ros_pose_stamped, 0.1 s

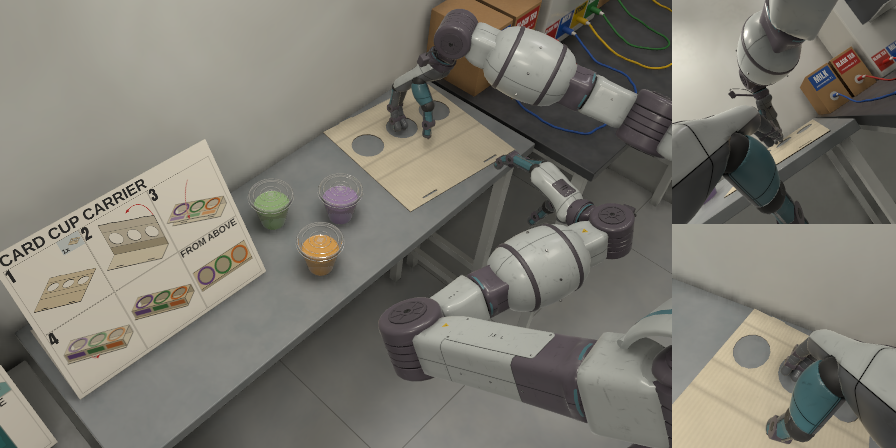R 928 -56 896, -38 19 -91, 93 10 -36, 70, tips 22 13 153, 30 103 155, 6 103 155. L 645 -133 874, 64 3 -77, -77 -1 -64, 119, tips 22 14 152, 30 -130 154, 6 -130 154. Base. Camera 27 806 1982, 53 -38 -76, -58 -82 0
right_pose: {position: {x: 0.9275, y: -0.0565, z: 0.8962}, orientation: {x: -0.666, y: -0.714, z: 0.063, w: 0.206}}
right_gripper: {position: 0.0700}
right_thumb: {thumb_x: 0.0216, thumb_y: 0.0127, thumb_z: 0.1534}
right_index: {index_x: 0.0297, index_y: 0.1030, index_z: 0.1548}
right_middle: {middle_x: 0.0059, middle_y: 0.1033, middle_z: 0.1545}
left_pose: {position: {x: 0.6447, y: -0.1325, z: 0.8738}, orientation: {x: -0.670, y: 0.660, z: -0.233, w: 0.248}}
left_gripper: {position: 0.1190}
left_thumb: {thumb_x: 0.0215, thumb_y: 0.0136, thumb_z: 0.1519}
left_index: {index_x: 0.0299, index_y: -0.1297, index_z: 0.1536}
left_middle: {middle_x: 0.0058, middle_y: -0.1302, middle_z: 0.1545}
base: {forward: 0.0000, left: 0.0000, turn_left: 0.000}

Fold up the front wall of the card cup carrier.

right_pose: {position: {x: 0.9087, y: -0.0546, z: 0.8894}, orientation: {x: -0.660, y: -0.716, z: 0.046, w: 0.223}}
right_gripper: {position: 0.0706}
right_thumb: {thumb_x: 0.0217, thumb_y: 0.0123, thumb_z: 0.1534}
right_index: {index_x: 0.0297, index_y: 0.1037, index_z: 0.1548}
right_middle: {middle_x: 0.0059, middle_y: 0.1037, middle_z: 0.1545}
left_pose: {position: {x: 0.6456, y: -0.1339, z: 0.8643}, orientation: {x: -0.665, y: 0.654, z: -0.247, w: 0.262}}
left_index: {index_x: 0.0299, index_y: -0.1296, index_z: 0.1536}
left_middle: {middle_x: 0.0058, middle_y: -0.1301, middle_z: 0.1545}
base: {forward: 0.0001, left: 0.0001, turn_left: 0.000}
